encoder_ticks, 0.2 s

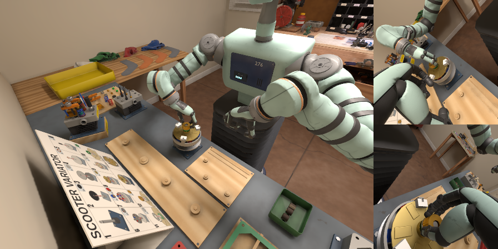R joints 53 36 -26 109 -131 119 100, 409 -82 129, -1 0 -100, -30 95 0, 17, tips 14 22 104, 24 46 103, 7 59 106. L joints 60 57 -24 118 136 -104 11, 405 134 220, 0 0 -100, 0 100 0, 28, tips 13 -11 91, 13 -68 92, 5 -37 62. Torso joints 229. Base. Camera 770 291 580, -52 -54 -66, -70 71 -4
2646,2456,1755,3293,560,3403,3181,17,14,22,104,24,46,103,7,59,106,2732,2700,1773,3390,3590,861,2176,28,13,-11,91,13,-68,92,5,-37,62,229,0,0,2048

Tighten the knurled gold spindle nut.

2647,2454,1755,3285,557,3398,3180,0,22,65,78,16,30,94,4,30,91,2734,2696,1769,3383,3589,859,2174,28,13,-11,91,13,-68,92,5,-36,62,229,0,0,2048
